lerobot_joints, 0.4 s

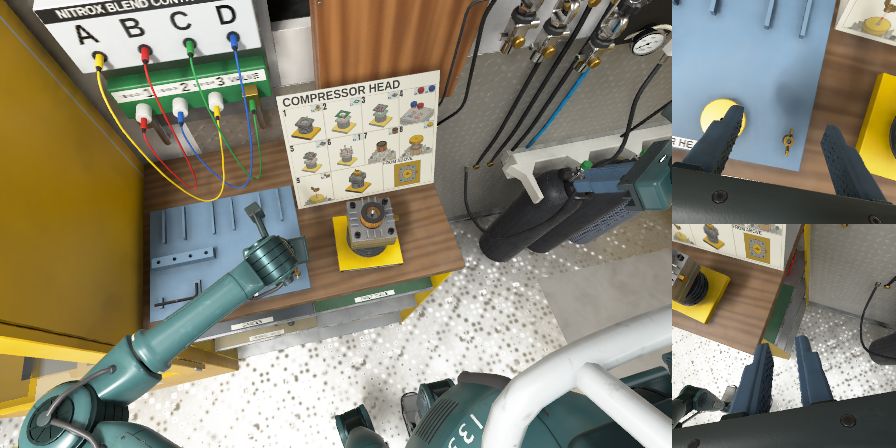R joints 75 94 -53 131 -81 72 11, 388 -317 305, 50 27 -82, 47 -88 0, 20. L joints 72 56 -84 120 -125 76 65, 471 211 115, 42 -2 -91, -3 -100 1, 68. Torso joints 482. Base. Camera 190 168 807, 41 -11 -91, -26 -97 0
{"right_j1.pos": 75.3, "right_j2.pos": 93.7, "right_j3.pos": -53.4, "right_j4.pos": 130.6, "right_j5.pos": -81.3, "right_j6.pos": 71.9, "right_j7.pos": 11.1, "right_grip.pos": 19, "left_j1.pos": 72.2, "left_j2.pos": 55.9, "left_j3.pos": -83.7, "left_j4.pos": 119.6, "left_j5.pos": -125.1, "left_j6.pos": 75.9, "left_j7.pos": 65.1, "left_grip.pos": 62, "t1.pos": 482.1, "forward.pos": 0.0, "left.pos": 0.0, "turn_left.pos": 0.0}

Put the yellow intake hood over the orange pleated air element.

{"right_j1.pos": 75.3, "right_j2.pos": 93.7, "right_j3.pos": -53.4, "right_j4.pos": 130.6, "right_j5.pos": -81.3, "right_j6.pos": 72.0, "right_j7.pos": 11.2, "right_grip.pos": 19, "left_j1.pos": 66.2, "left_j2.pos": 63.0, "left_j3.pos": -84.7, "left_j4.pos": 117.5, "left_j5.pos": -129.8, "left_j6.pos": 69.5, "left_j7.pos": 66.9, "left_grip.pos": 62, "t1.pos": 482.1, "forward.pos": -0.2, "left.pos": 0.0, "turn_left.pos": 0.0}
